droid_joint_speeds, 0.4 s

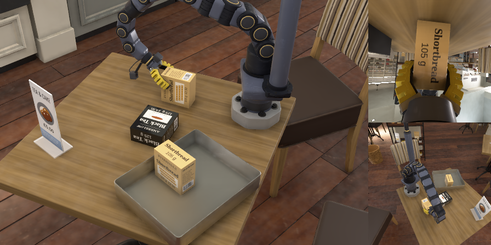R joints -5 24 19 16 -14 33 2, 288 -72 830, -75 29 -59, -36 -93 0, 54. Camera 194 1267 1776, 3 -76 -65, -100 -4 1

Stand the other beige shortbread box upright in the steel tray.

[0.01, -0.03, 0.00, 0.01, -0.02, 0.01, 0.03, 0.49]
